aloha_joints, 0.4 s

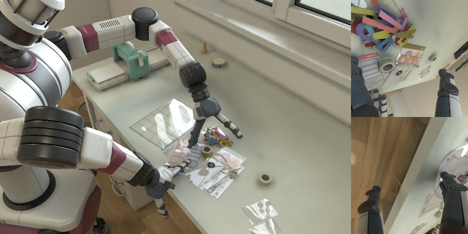R joints 147 14 29 115 -141 -14 65, 617 -53 -11, 33 38 -87, 21 87 46, 126, tips 0 -76 145, 23 74 147, 0 74 147, -23 103 129. L joints 119 44 76 97 84 39 42, 744 124 63, 43 -46 -77, 84 -10 53, 126, tips 0 76 145, 23 -102 129, 0 -101 130, -23 -101 130. Torso joints 72. Camera 760 -662 835, -15 74 -65, 98 17 -3
[2.075, 0.771, 1.330, 1.691, 1.473, 0.676, 0.732, 1.00, 0.000, 0.076, 0.145, 0.023, -0.102, 0.129, 0.000, -0.101, 0.130, -0.023, -0.101, 0.130, 2.557, 0.240, 0.509, 2.005, -2.457, -0.250, 1.138, 1.00, 0.000, -0.076, 0.145, 0.023, 0.074, 0.147, 0.000, 0.074, 0.147, -0.023, 0.103, 0.129, 0.072]

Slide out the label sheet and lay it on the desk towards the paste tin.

[2.064, 0.779, 1.326, 1.699, 1.436, 0.644, 0.747, 1.00, 0.000, 0.076, 0.145, 0.023, -0.097, 0.133, 0.000, -0.101, 0.130, -0.023, -0.101, 0.130, 2.530, 0.249, 0.517, 1.996, -2.470, -0.264, 1.132, 1.00, 0.000, -0.075, 0.145, 0.023, 0.073, 0.147, 0.000, 0.074, 0.146, -0.023, 0.102, 0.129, 0.072]
